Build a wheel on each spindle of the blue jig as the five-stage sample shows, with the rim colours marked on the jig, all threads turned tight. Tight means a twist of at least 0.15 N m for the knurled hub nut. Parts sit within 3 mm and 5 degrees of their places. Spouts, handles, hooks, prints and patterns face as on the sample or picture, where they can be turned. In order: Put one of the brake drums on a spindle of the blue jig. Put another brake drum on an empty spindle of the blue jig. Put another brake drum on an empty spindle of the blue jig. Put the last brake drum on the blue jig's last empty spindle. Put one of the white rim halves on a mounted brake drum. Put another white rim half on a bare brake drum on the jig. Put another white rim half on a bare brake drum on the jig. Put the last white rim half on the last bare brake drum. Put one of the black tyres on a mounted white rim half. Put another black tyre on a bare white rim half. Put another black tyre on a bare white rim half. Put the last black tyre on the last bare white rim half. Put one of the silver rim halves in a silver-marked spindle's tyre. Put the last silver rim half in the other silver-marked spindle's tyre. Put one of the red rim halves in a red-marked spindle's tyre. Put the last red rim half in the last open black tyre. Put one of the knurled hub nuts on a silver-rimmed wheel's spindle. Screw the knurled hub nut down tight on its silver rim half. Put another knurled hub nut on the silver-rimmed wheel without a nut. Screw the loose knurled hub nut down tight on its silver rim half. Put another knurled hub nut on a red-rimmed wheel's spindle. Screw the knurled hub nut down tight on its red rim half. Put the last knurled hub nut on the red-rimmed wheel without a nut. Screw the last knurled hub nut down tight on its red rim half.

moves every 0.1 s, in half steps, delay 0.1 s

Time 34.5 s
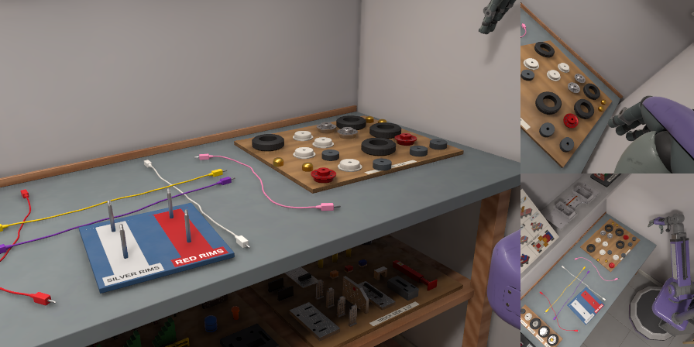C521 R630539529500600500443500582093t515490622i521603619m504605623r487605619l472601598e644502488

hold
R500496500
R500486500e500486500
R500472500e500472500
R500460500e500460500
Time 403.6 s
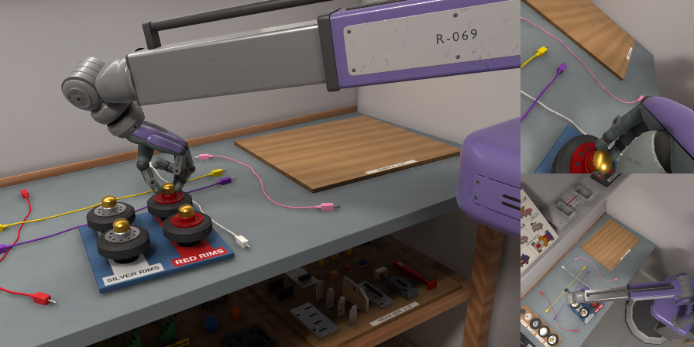C521 R458595471500600500592500540020t514529621i524565623m506564622r492528565l483531556e458540449

Rt500498500i500501500
R503498499500494500500m500502500r500500503l500499504
R503498499500472500500i500501500m500503500r500501506l499500508
R503498499502446501500i500502500l499500506
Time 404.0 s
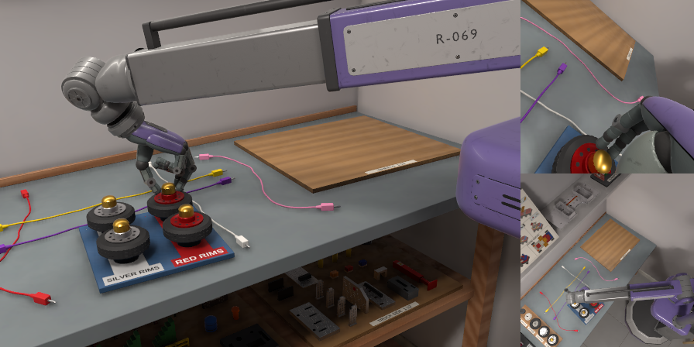C521 R458594471500600500591500541025t515526622i524567623m506567622r492528566l483530557e458540449

R503498499502420501500l499502509
R502498501500404500500r500501503
R502498501500396500500r500501503l500501506
R503498499501394503500r499501503
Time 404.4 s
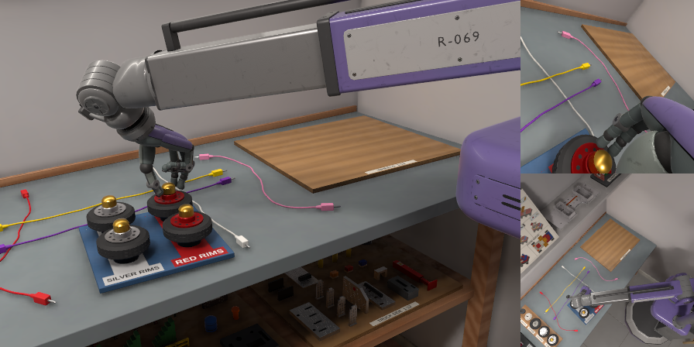C521 R458595471501600499559500581028t515526622i524569623m506569622r492529573l482531567e469540440

R503496499501394503500r499501503l501501502
R503496499501394503500l501501502
R501498498501394503500
R503498499501394503500r500500501
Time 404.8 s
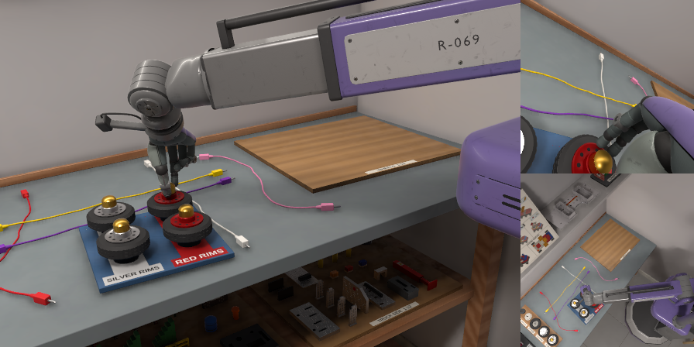C521 R458595471501600499487501599028t515526622i524569623m506569622r491531577l482532570e489539437

R503498499499394502500
R502498501499394502500
R501496503500398504500
R502496504500398504500
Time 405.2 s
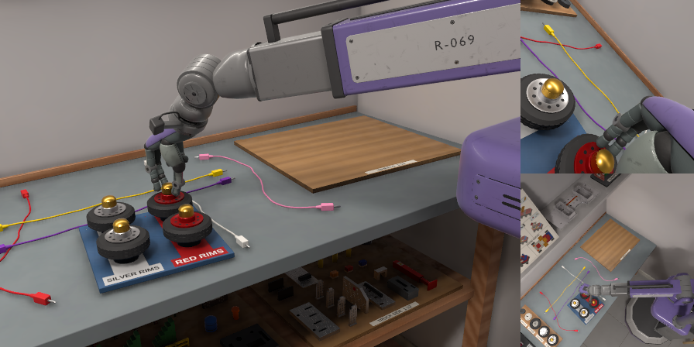C521 R458595470502600500422502562028t515526622i524569623m506569622r491531578l482532571e504539446

R503496502498396503500t500499500
R502496501496394502500
R500496500496394502500
R500496500499394502500
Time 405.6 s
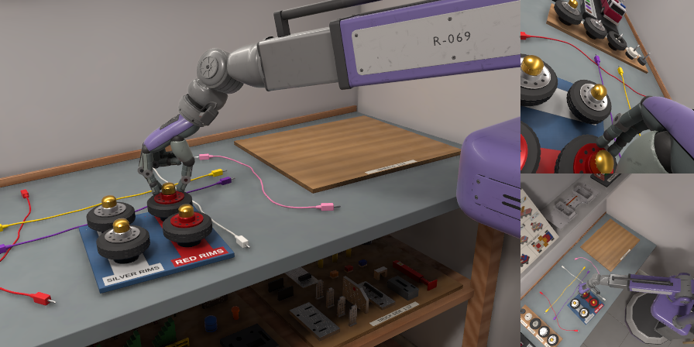C521 R458595470501600501400501493028t514525622i524569623m506569622r491531578l482532571e506539463

R502496501499394502500
R502496501497394501500
R502496501496394500500
R502496501498394499500
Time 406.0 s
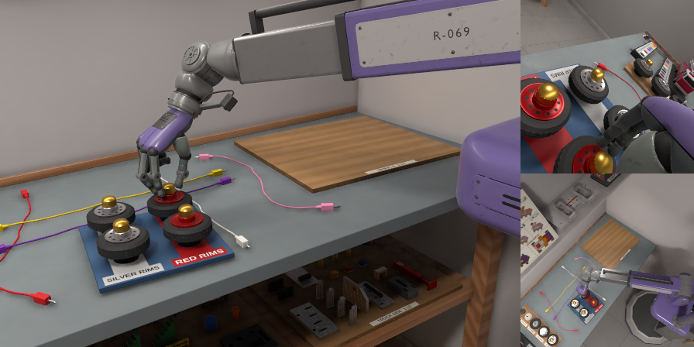C521 R458595470500600502426501433029t514525622i524569623m506569622r491531578l482532571e495540479

R502498501498394499500
R503498499498398499500t501502500
R502496501498416499500t501505500i500497500m501497500
R502496501499436497500
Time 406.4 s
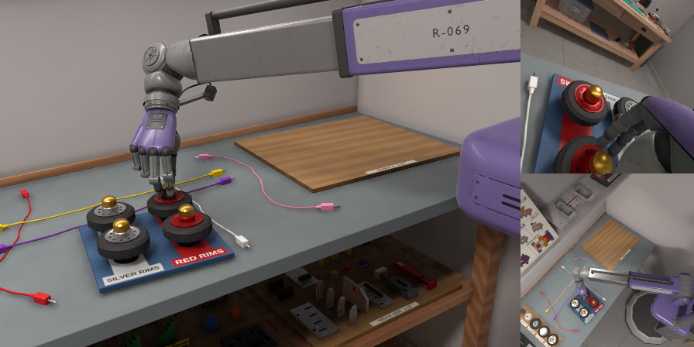C521 R458595470499600501501501400028t515525622i524569623m506569622r491531578l482532571e476540485

R502496501499464497500t500504500i500497500m500496500
R503496499499494497500t500498500i500497500m500496500
R501498498500524500500i500497500
R501498498500550500500t499501499i500499500m500501500
